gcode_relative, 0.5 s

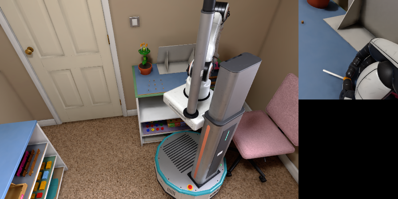R 406 -289 787, 1 18 -98, 100 -4 0, 0, tips 25 51 154, 26 78 156, 9 62 95, -14 59 85, -31 58 77. Base. Camera -574 730 1766, 64 -37 -67, -53 -85 -4

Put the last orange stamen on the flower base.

G91 G1 X-6.5 Y-0.8 Z38.1 A-14.6 B0.0 C21.5 S0.0
M100 (thumb) 0.9 1.2 -0.5
M100 (ring) -0.3 0.4 0.9
